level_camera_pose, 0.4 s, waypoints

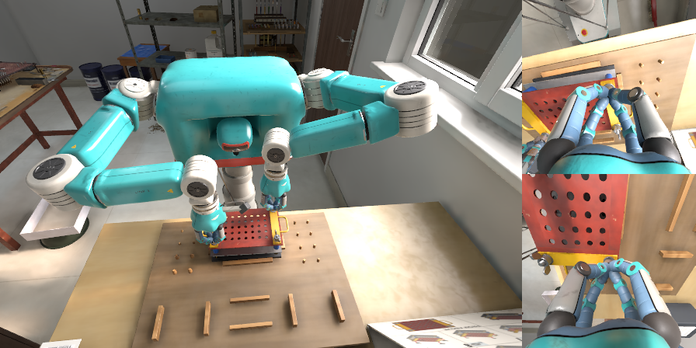R -122 551 361, 0 100 0, -62 0 -78, 1, tips 0 -6 121, 9 0 123, 0 8 123, -9 0 123. L 41 554 473, 0 100 0, 78 -1 63, 3, tips 0 7 122, 10 0 122, 0 -9 122, -9 0 122. Base. Camera 671, 0 67 74, 100 -1 0
R469638340500600500438500422001t500500500i500500500m500500500r500500500 L510638368500600500578499563003t500500500i500500500m500500500r500500500 B500500500

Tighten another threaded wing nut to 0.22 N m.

R469635340500600500517500401016t500491502i506500501m500506500r493500501 L510635368500600500505500600016t500508501i505500501m500495501r494500502
